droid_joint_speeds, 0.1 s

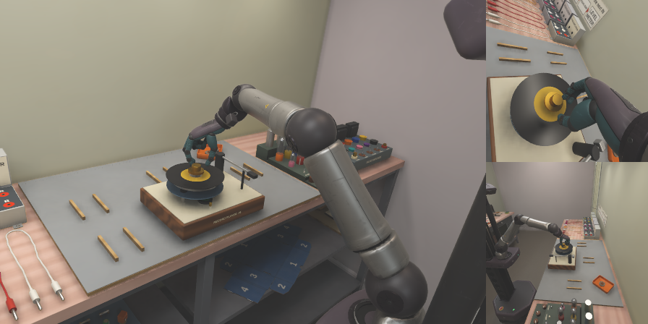R joints -16 42 -43 61 -117 -72 107, 684 34 175, 0 0 -100, 71 71 0, 31, tips 16 25 124, 25 72 126, 7 70 125, -10 40 66, -22 39 60. Torso joints 593. Base. Camera -115 644 637, 65 -64 -41, -66 -74 11

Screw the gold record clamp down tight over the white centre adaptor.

[-0.33, -0.23, -0.04, 0.40, -0.10, 0.20, 0.02, 0.69, 0.000, 0.000, 0.000, -0.004, -0.009, 0.002, -0.010, 0.002, 0.007, 0.000, 0.000, 0.000, 0.000, 0.000, 0.000, -0.001, 0.000, 0.000, 0.00]
